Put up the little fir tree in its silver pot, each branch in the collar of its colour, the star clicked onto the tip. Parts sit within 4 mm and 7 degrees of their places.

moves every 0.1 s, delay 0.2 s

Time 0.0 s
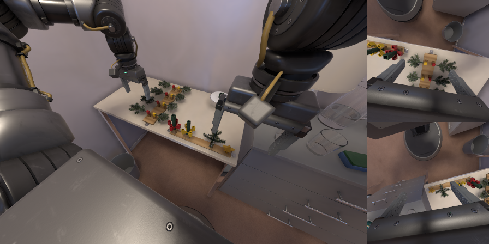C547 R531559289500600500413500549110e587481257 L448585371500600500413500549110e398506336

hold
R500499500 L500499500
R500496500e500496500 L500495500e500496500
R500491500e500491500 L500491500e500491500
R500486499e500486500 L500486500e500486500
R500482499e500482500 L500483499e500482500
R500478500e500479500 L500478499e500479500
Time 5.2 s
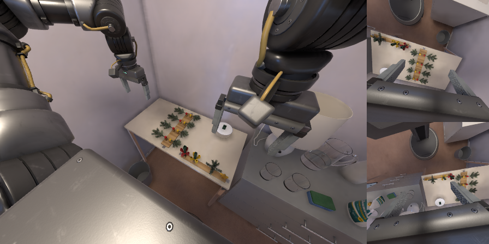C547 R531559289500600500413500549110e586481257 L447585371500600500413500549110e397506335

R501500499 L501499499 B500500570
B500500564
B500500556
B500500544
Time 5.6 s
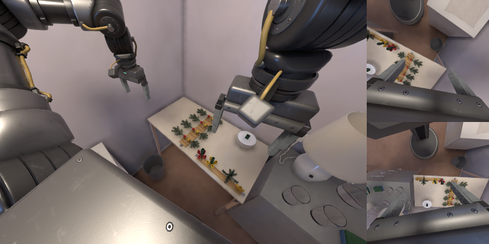C547 R531558289500600500413500549110e587481257 L447585370500600500413500549110e398506335

B500500529
L503499500 B500500513
R504500499 L505499500 B506500501
R504500499 B519500495
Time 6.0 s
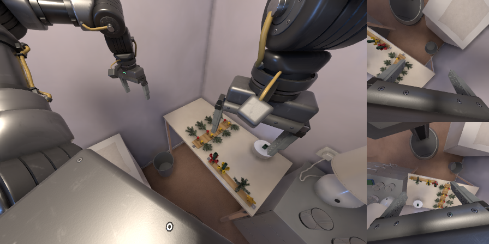C547 R531559289500600500413500549110e587481257 L447585370500600500413500549110e398506335

B534500493
B546500490
B555499488
B559499487
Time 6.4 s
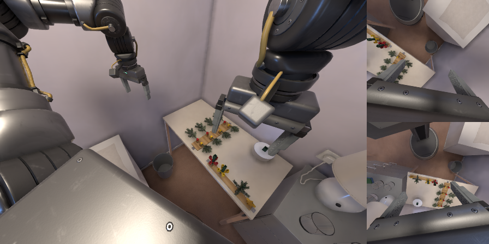C547 R531558289500600501413500549110e588481259 L448584371500600501413500549110e399506338

B558499490
L500498497 B550500492
B539500493
B525500494
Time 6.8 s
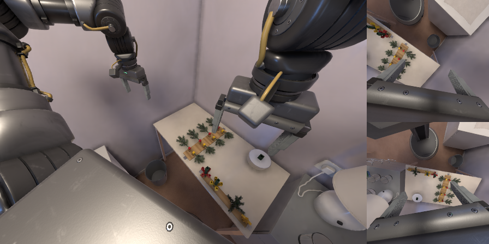C548 R531559289500600500413500549110e586480255 L448586370500600499413500549110e398506334

hold
B501500494
B499500485
B500500474
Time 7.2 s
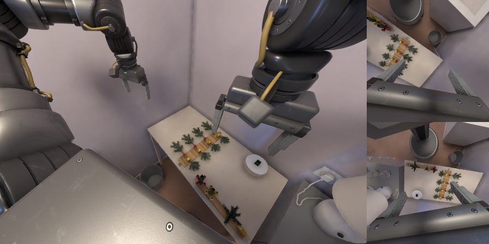C548 R531559289500600500413500549110e586480255 L447585370500600499413500549110e397506334

R504500500 L504500501 B500500463
B500500454
B500500445
L502499500 B500500438
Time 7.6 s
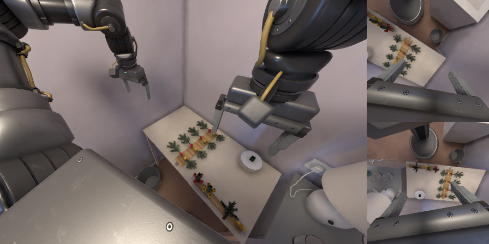C547 R531558289500600500413500549110e588481257 L448585371500600500413500549110e399506336

B500500432
B500500427
B500500423
B500500420
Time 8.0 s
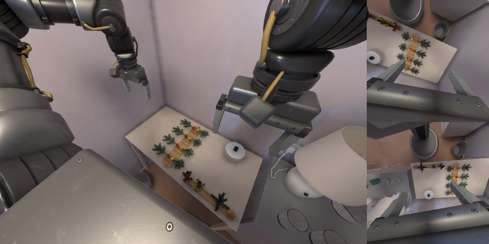C548 R531559289500600500413500549110e588480253 L448585371500600500413500549110e402506338

L502500501 B501500419
B501500419
B500500419
B500500422
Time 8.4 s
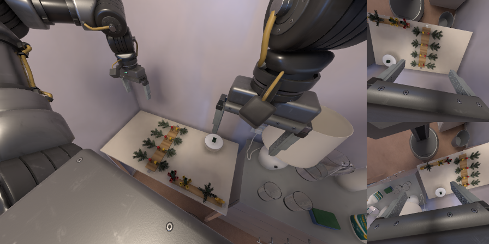C548 R531559289500600500413500549110e587481256 L448585371500600500413500549110e399506335

B500500427
B500500433
B500500438
L498500500 B500500447
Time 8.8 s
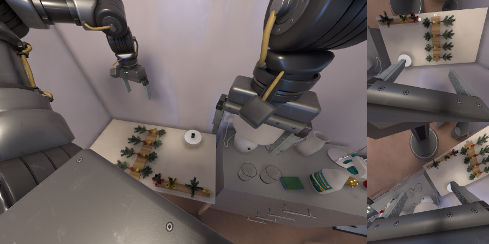C547 R531559289500600500413500549110e587481257 L448585371500600500413500549110e399506336

B500500456
L498500499 B500500465
B500500474
B500500484
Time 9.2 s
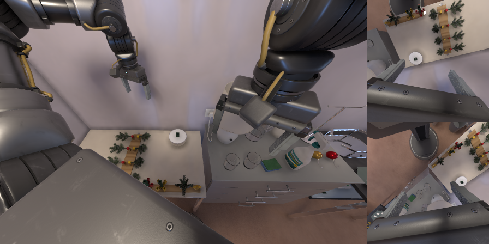C547 R531559289500600500413500549110e587481256 L448585371500600500413500549110e398506336

R498500500 L498500499
R498500501
hold
hold
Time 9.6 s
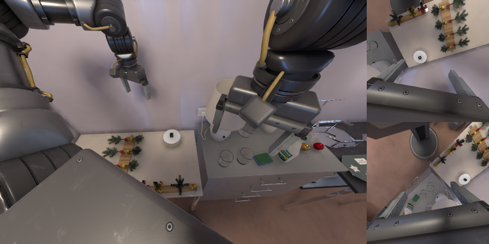C547 R531559289500600500413500549110e587481257 L448585371500600500413500549110e398506336

hold
hold
L504510502500503500494
L506522505500506500482
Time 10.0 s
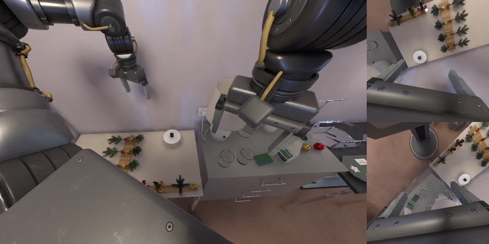C547 R531559289500600500413500549110e587481257 L448585370500600500413500549110e398506335

L509537509500510500500
L512546513500512500481
L515554514500515500500e515532526
L517557515500516500489e515540527
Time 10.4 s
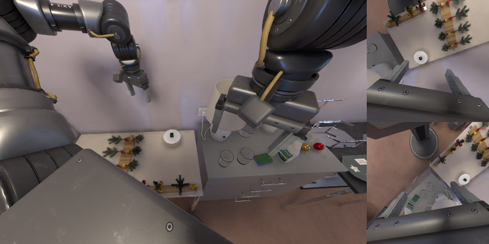C547 R531558289500600500413500549110e587481257 L450593372500600500417500555092e400509339

L517558514500516499500e515545526
L516557514501516499490e517541522
L515557514501516500500e518541520
L516558515501516500493e523542519
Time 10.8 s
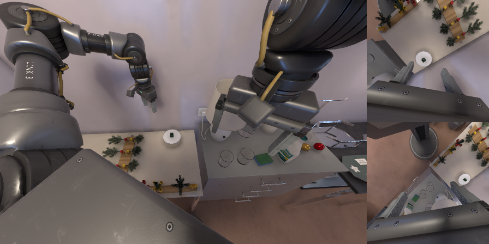C547 R531558289500600500413500549110e587480257 L456615378500600499430500571069e407523349

L517558515500516500500e521543516
L517558515500516499495e525543514
L516558515501516499500
L517558515501516499500
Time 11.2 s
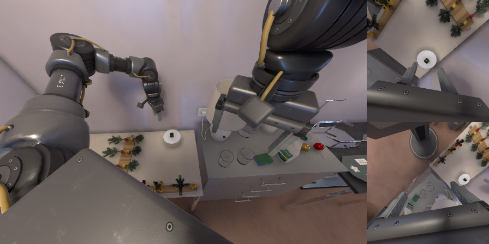C547 R531558289500600500413500549110e587480257 L462637384499600499447500585052e416540357

L516559514501516500500
L516557515501516500500
L516557515501516500500e535544501
L516555514501515500500
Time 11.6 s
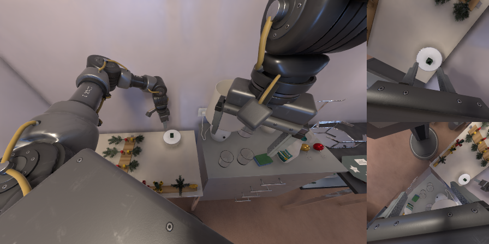C547 R531559289500600500413500549110e587481257 L469661389500600499466501594047e428556360

L515552512500514499500
L513547512501512499500
L509538509501509500500
L506528505501506500500
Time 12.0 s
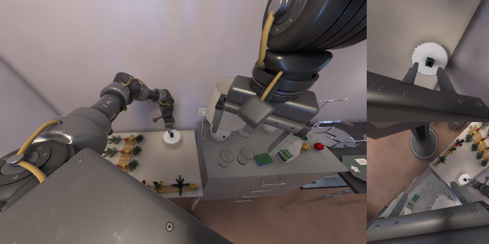C547 R531559289500600500413500549110e587481257 L474683394500600499486501599047e443572360

L503515503
hold
hold
hold
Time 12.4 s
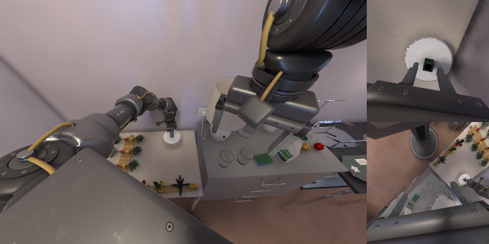C547 R531559289500600500413500549110e586481257 L477695397500600500496500600047e452584356

hold
hold
L501508500
L501516500
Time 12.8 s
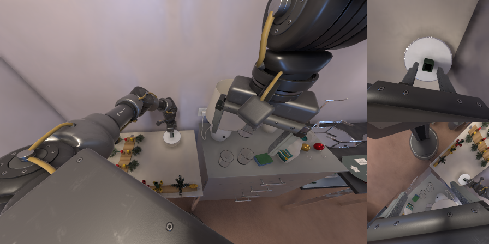C547 R531559289500600500413500549110e587481257 L477695397500600500495500600047e452584357

L501521500
L501518501
L500512500
hold
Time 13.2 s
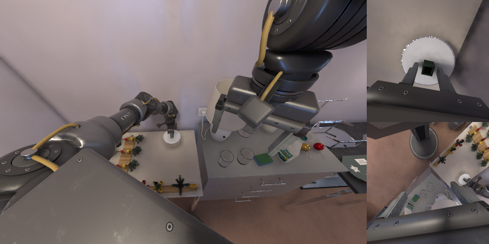C547 R531559289500600500413500549110e587481257 L477701397500600500495500600047e456589354

hold
L500499500500500500484
hold
hold
hold
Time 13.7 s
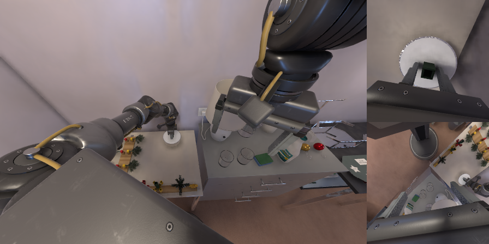C547 R531559289500600500413500549110e587481257 L477703397500600500495500600047e458592352

L500500500500500500487
hold
hold
hold
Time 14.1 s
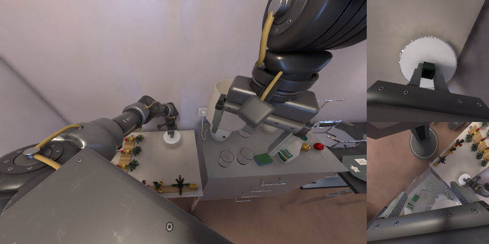C547 R531559289500600500413500549110e587481257 L477703397500600500495500600027e458592352

L500500499
L500498493
L500497486
L501496477
L502496470
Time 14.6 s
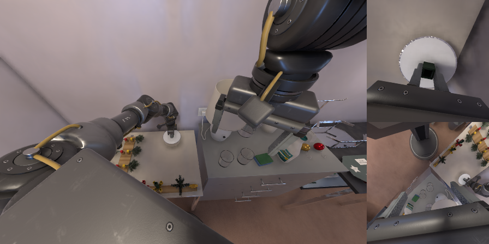C548 R531559289500600500413500549110e587481256 L477703396500600501495499600027e457591352

L502497466
L502496467
L503496466
L503496469
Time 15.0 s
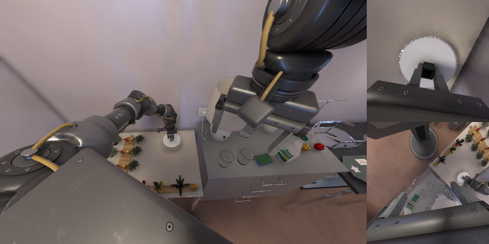C548 R531559289500600500413500549110e587481256 L478703387500600501495499600027e449588355

L502496471
L502495475
L502496481
hold
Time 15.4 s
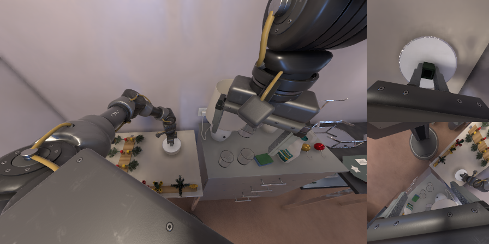C548 R531559289500600500413500549110e587480256 L478703376500600500495500600027e443586355

L501495495
hold
hold
L501497498
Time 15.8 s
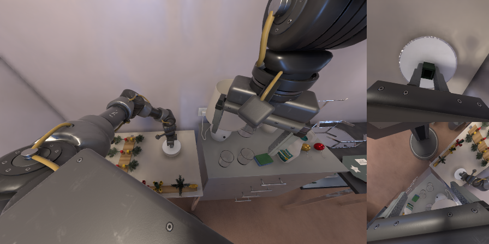C548 R531559289500600500413500549110e587481256 L478703374500600500495500600027e441586355

L501499500500500500519
L500500500
hold
hold
L500499500
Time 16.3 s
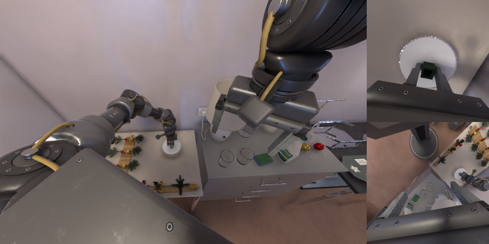C547 R531559289500600500413500549110e587481257 L478703375500600500495500600044e442587356

L500488500
L499476498
L494466488
L487464474500500500496
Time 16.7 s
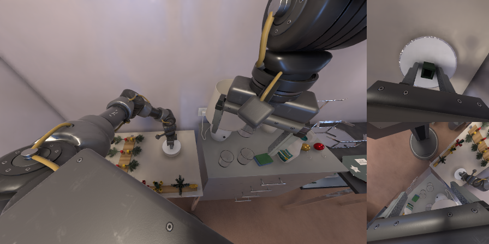C548 R531559289500600500413500549110e587481256 L478702374500600500495500600046e441586356

L480466461
L475470452500500500494e460479498
L472475446
L472477444
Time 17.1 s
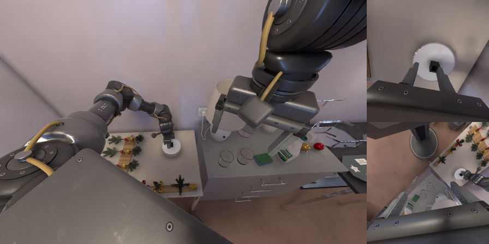C547 R531559289500600500413500549110e587481257 L473688366500600501495499600042e429577358

L472481443
L471485442499501500500e471497490
L470491441e475501490
L470495442499500500497
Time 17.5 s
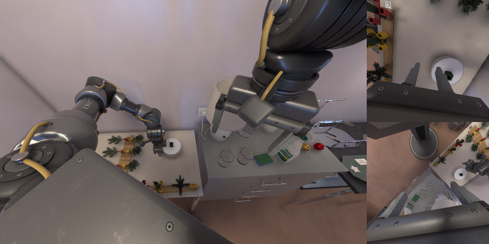C547 R531558289500600500413500549110e587481257 L462679345500600501495499600040e415572355

L470500442499500500497e476517484
L471503443499500500497e476523481
L473506446
L476510451
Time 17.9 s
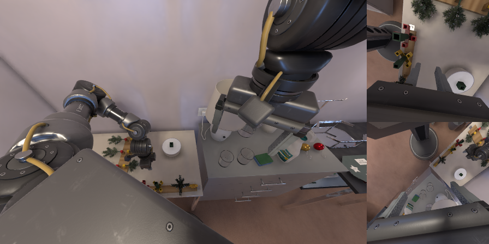C547 R531559289500600500413500549110e587481257 L450676322500600500496500600037e404574351

L483517466
L491524481
L497526494
L499524498500501500500
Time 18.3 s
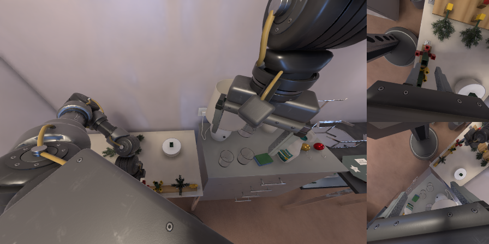C547 R531558289500600500413500549110e587481257 L441680304500600500496500600037e397584344

L500515500
L500506500
hold
hold
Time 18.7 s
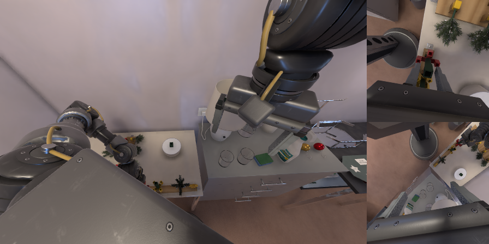C547 R531558289500600500413500549110e587481257 L439689302500600500497500600037e395589340

hold
hold
L501500500500500500486
L501499500500500500473
hold
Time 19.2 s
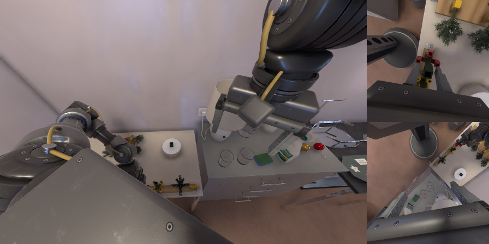C547 R531558289500600500413500549110e587481257 L439689302500600500497500600037e394589340

hold
hold
L500498500
L500489500
L500479501
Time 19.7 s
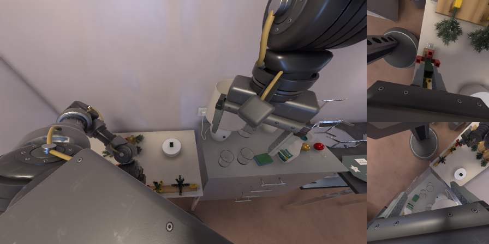C547 R531558289500600500413500549110e587481257 L440689302500600500497500600019e395589340

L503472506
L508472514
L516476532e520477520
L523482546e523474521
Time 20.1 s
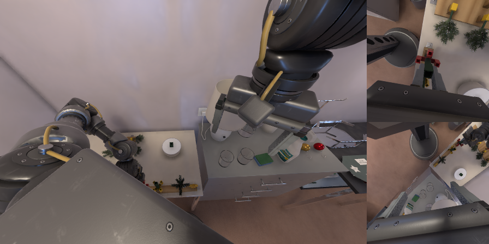C547 R531558289500600500413500549110e587481257 L440682302500600499497501600019e395585342

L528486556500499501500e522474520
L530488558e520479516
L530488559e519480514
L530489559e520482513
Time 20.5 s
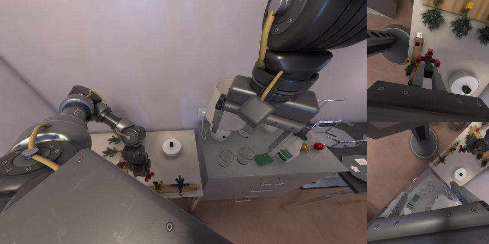C547 R531559289500600500413500549110e587481257 L448675318500600500497500600019e402576349

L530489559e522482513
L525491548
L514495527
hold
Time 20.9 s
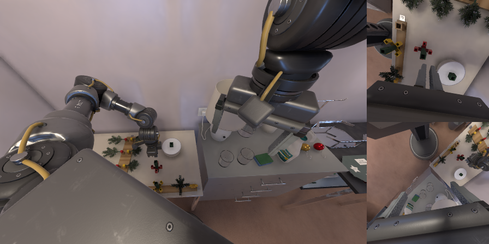C547 R531559289500600500413500549110e587481257 L460670341500600500496500600010e410569355

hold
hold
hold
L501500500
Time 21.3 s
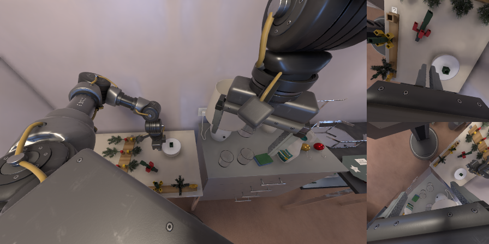C547 R531559289500600500413500549110e587481257 L464669348500600500496500600010e413567356

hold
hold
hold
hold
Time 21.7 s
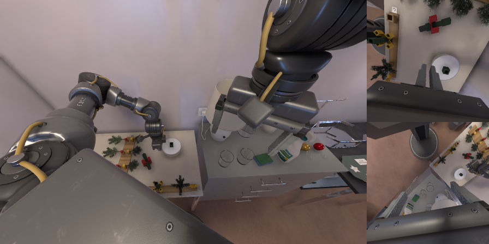C547 R531559289500600500413500549110e587481257 L464669348500600500496500600010e413567356

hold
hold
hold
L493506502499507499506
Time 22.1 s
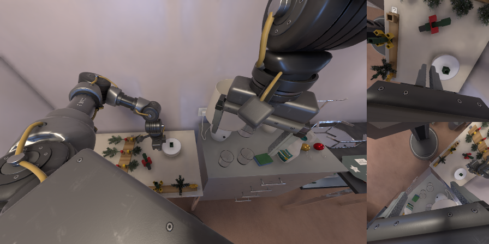C547 R531559289500600500413500549110e587481257 L464669348500600500496500600010e413567356

L485513503499514497515
L475521504498522494500
L469527505498528493515
L465531506497533492500
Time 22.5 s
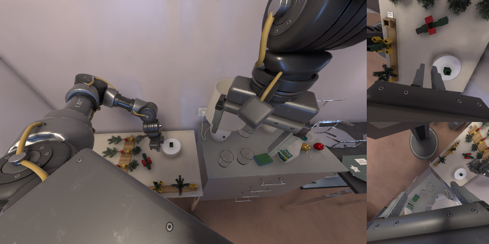C547 R531559289500600500413500549110e586481257 L460672349502600499508501600025e410568354

L464532506496535493503
L463532505495536493500e487507491
L464532505494535494500e498507497
L465532505494533495500e504512499
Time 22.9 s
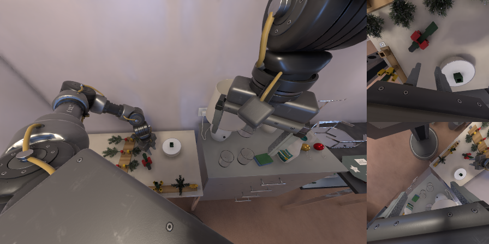C547 R531559289500600500413500549110e587481257 L447685351510599490550503586036e399572348

L467531504494531495500e507518499
L475527503496523497500e510519500
L485521502497514498500e511516501
L494512501499506500500
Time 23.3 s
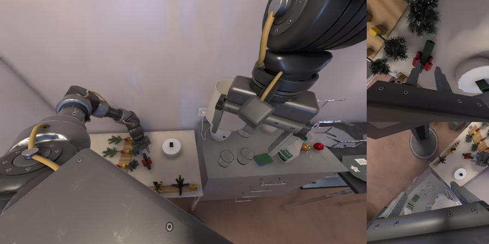C547 R531559289500600500413500549110e587481257 L434696353510597479580505560036e399576347

L498505500500502500500
hold
hold
hold
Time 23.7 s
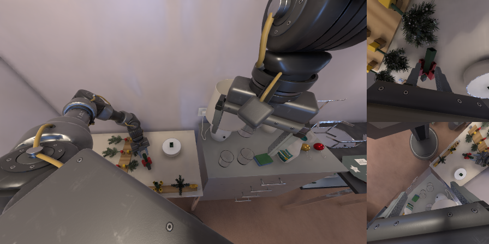C547 R531559289500600500413500549110e587481257 L431702354509596475587505549036e402581348

hold
L501506498
L503512496500501500500
L503516494
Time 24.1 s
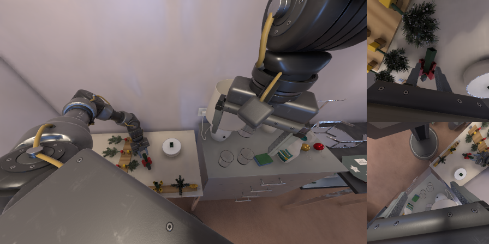C547 R531559289500600500413500549110e587481257 L431702354509597475587505549036e402581348

L503515495
L501515496
L501514497
L502511496
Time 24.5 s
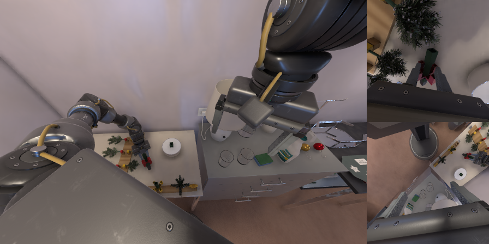C547 R531559289500600500413500549110e587481257 L431708352508596475587505548036e404585347

L502507496
L501503497
hold
hold
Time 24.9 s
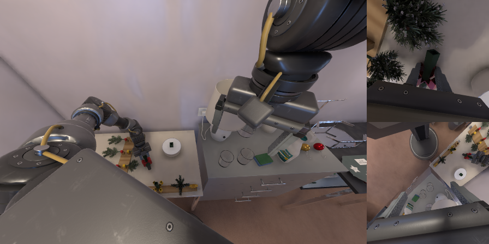C547 R531559289500600500413500549110e587481257 L432712350508596475587505548036e406589347

L500500500
L500500500500500500487
hold
hold
hold
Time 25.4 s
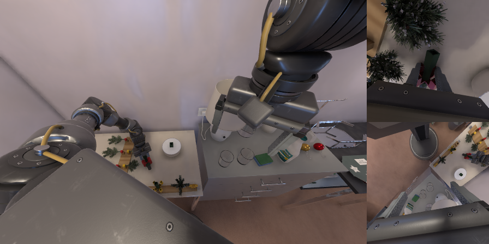C547 R531559289500600500413500549110e587481257 L432712350508597475587505548036e406589347

L500500500500500500487
hold
hold
hold
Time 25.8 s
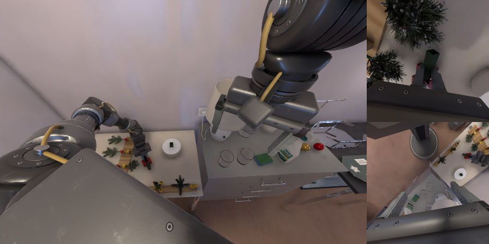C547 R531559289500600500413500549110e587481257 L432712350508597475587505548019e406589347

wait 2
L502491501502502501500
L504483504505504503500
L509478507510509505500
L514479510515513507500e498487504
